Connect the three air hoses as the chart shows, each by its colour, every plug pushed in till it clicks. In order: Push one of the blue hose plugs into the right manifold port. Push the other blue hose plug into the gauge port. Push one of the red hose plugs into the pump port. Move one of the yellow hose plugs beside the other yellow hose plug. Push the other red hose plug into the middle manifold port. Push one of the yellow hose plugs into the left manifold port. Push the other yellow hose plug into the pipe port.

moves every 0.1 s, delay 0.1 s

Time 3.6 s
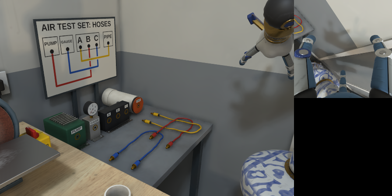C521 R595534428539553575592472472142t500418647i571541647m429541647e649485370

hold
R499500500t500506500i495497500m505497500
R498501500t500512500i490494500m510494500
Rt500511500i490494500m510494500
Rt500509499i491495499m509495499
Rt500506500i491495500m509495500
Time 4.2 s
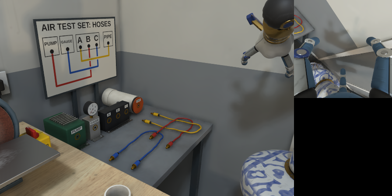C521 R594534428539553575592472472123t500430647i560535647m440535647e649484370

Rt500505500i490495500m510495500
Rt500506500i490494500m510494500
Rt500507500i490494500m510494500
R496500502500498499500t500508500i490494500m510494500
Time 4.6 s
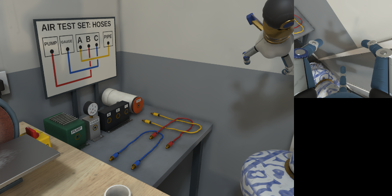C521 R594534428539553575592472472104t500437647i550529647m450529647e649484370

R489499508500493497500t500508500i490494500m510494500
R478498515499487493500t500508500i490494500m510494500
R467497521499480489500t500508500i490494500m510494500
R455496526501473485500t500508500i489494500m511494500
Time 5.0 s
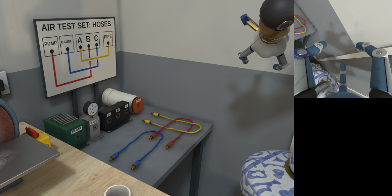C521 R589534431534552579593467481078t500447647i538522647m462522647e646483371

R444495529502467480500t500511500i489494500m511494500
R433495530504461474500t500512500i489494500m511494500
R423497528506456468500t500512500i490494500m510494500
R417501521510451463500t500512500i495497500m505497500
